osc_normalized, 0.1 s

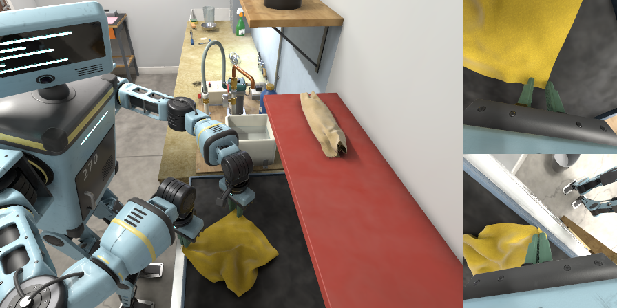R 425 -215 50, -1 0 -100, -90 44 1, 2. L 561 -70 17, 0 0 -100, -76 65 0, 24. Base. Camera 590 -599 746, -6 74 -67, 100 9 0

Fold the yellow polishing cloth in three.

[0.000, 0.000, 0.000, 0.000, 0.000, 0.000, 0.93, 0.000, 0.000, -0.010, 0.000, 0.000, 0.000, 0.57, 0.000, 0.000, 0.000]
